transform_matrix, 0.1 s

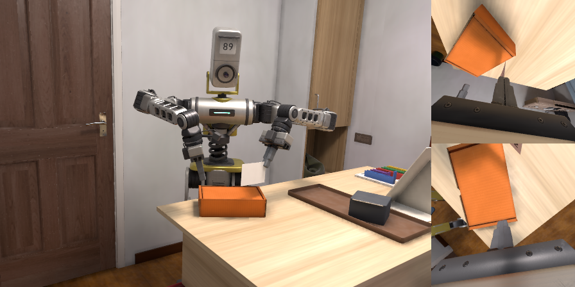R 550 -79 137, -2 26 -97, 100 6 0, 0. L 532 143 185, 37 -39 -84, 77 63 4, 0. Base. Camera 1758 -73 507, -98 3 -20, 2 100 4
right matrix: -0.058 0.998 -0.015 0.550 0.963 0.060 0.261 -0.079 0.262 0.000 -0.965 0.137; gripper: 0.000
left matrix: -0.516 0.772 0.372 0.532 0.665 0.635 -0.394 0.143 -0.540 0.044 -0.841 0.185; gripper: 0.000
base: 0.000 0.000 0.000

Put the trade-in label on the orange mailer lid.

right matrix: -0.058 0.998 -0.015 0.550 0.963 0.060 0.261 -0.079 0.262 0.000 -0.965 0.136
left matrix: -0.695 0.613 0.375 0.517 0.378 0.756 -0.535 0.111 -0.611 -0.230 -0.757 0.184
